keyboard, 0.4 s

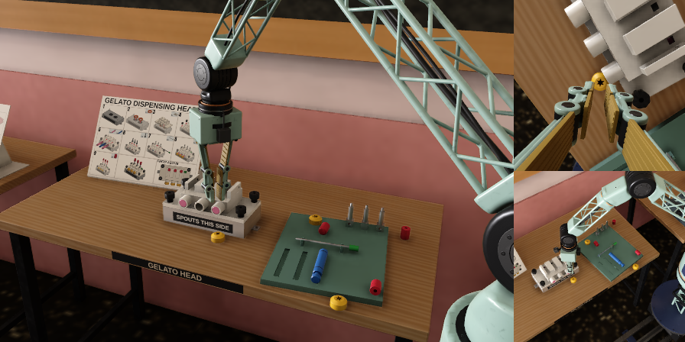R -102 613 1259, -1 100 1, 88 0 48, 17. Base. Camera 765, 1 40 92, 100 -2 0

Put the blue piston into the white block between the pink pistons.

> d67 r1 s24 q30 z4 B 0 0 0.1
